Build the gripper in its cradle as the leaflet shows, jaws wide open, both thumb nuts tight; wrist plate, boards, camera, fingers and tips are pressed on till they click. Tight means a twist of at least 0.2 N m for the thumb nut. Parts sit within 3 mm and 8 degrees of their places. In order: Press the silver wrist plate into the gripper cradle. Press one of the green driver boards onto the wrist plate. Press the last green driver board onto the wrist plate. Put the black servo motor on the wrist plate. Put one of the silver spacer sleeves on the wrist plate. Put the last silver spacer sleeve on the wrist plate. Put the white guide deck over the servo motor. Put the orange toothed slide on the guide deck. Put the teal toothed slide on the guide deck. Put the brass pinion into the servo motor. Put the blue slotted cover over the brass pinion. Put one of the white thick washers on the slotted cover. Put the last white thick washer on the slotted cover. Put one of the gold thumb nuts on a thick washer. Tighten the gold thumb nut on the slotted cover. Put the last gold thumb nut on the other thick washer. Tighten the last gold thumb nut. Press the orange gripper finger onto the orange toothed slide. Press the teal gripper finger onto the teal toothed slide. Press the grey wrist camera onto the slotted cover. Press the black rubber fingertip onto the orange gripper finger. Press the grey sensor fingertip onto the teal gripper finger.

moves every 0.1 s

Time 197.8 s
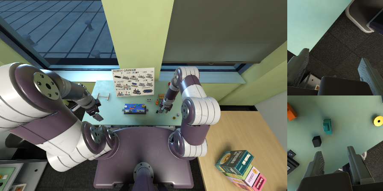C558 R548704340500600500590500457045e549578327 L430645311500600499549499413094e451533273 E500558

R536508490500457500500e529507497
R537510490501458499500e530510497 Le500499500
R537513490500461499500e530512496 Le500499500
R536514490500465500500e530515494 Le500499500
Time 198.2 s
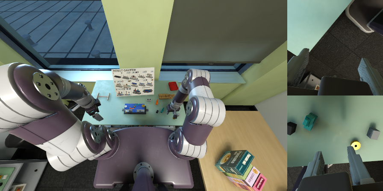C558 R564708337500600500599500517045e562582326 L430644311500600499549500413094e451532273 E500558

R531516492500471500500e526517493 Le500499500
R524517495500478500500e520518493 Le500499500
R515516497500486500500e512518496 Le500499500
R506513499501493500500e505514498 Le500499500
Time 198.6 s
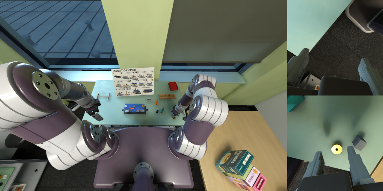C558 R574715334500600499588501548045e570589324 L430644311500600499549500413094e450532273 E500558

R501507500e502508500
R500502500e501503500
R500499500500500500500e501501499
Re501501499
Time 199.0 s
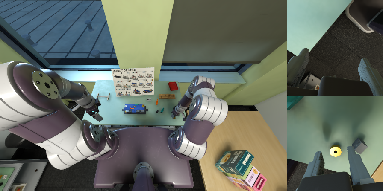C558 R574718334500600500586500550045e571591324 L430644311500600499549499413094e450532273 E500558

hold
R500500499
L500500499
R502504496e505504504
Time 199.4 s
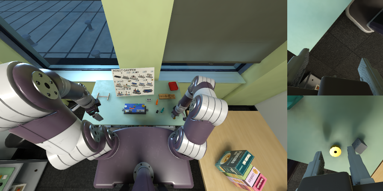C558 R574718334500600500586500550045e571591324 L430644311500600499549500413094e450532273 E500558

R503510492e508508506
R503517493e508516506 Le500500500
R502521495
R501518497
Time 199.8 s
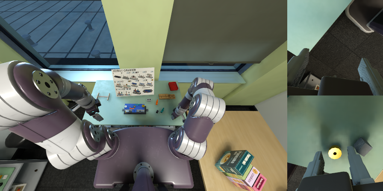C558 R575725332500600499586501550045e574597327 L430644311500600499549499413094e450532273 E500558

R500513499
hold
R499501499
hold
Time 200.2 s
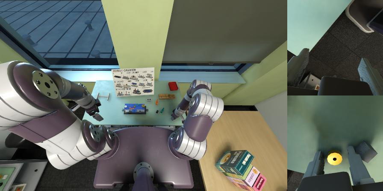C558 R575728332500600499586500550045e574601327 L430644311500600499549499413094e450532273 E500558

R500499499501500500460
R500499500500500500460
R500500500500500500460
hold
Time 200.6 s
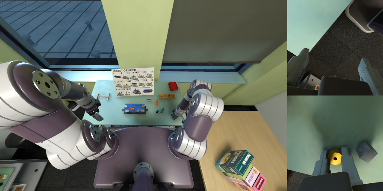C558 R575728332500600500586500550024e574601327 L430644311500600499549499413094e450532274 E500558

R500499499
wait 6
R499499500
hold
hold
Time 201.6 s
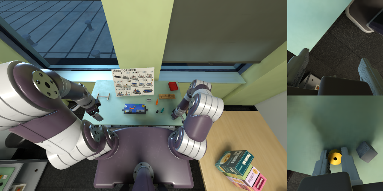C558 R575728332500600500586500550024e574601327 L430644311500600499549499413094e450532273 E500558

hold
R500492499
R499483499e501484502 Le500499500
R497474499500499500500
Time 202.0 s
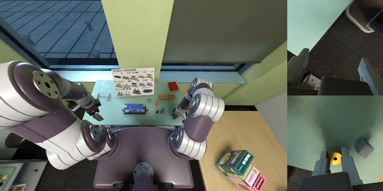C558 R575724332500600500586500550024e574598327 L430645311500600499549500413094e450532274 E500558

R493468500500496500500
R477470503500488500500
R461475506499479500500
R453480507499473500500
